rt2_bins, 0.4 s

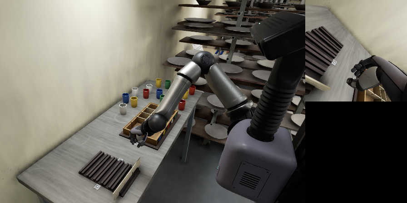R 481 -26 111, 5 -2 -100, 97 -22 5, 17, tips 13 25 104, 18 54 105, 3 55 105, -10 54 102. Base. Camera 150 493 696, 38 -77 -50, -89 -46 4

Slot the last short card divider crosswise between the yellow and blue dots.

0 114 184 127 129 134 186 202 128 128 128 128 128 128 128 128 128 128 128 128 128 128 128
